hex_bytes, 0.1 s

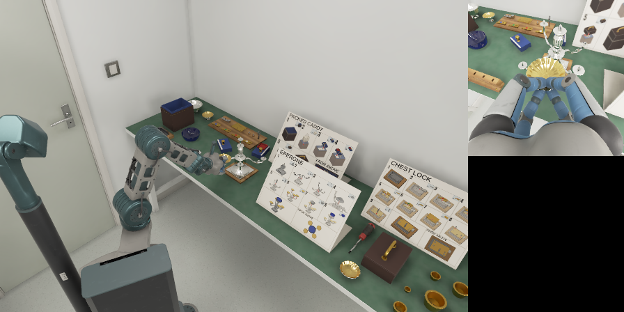R -64 1037 1271, 34 57 74, 47 58 -66, 4, tips 0 -10 157, 11 0 157, 0 13 157, -13 0 157. Base. Camera 2001, 0 62 79, 100 0 0

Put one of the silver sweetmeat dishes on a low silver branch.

7D2798866800800800FFF800800800800800800800800800800800800800800800
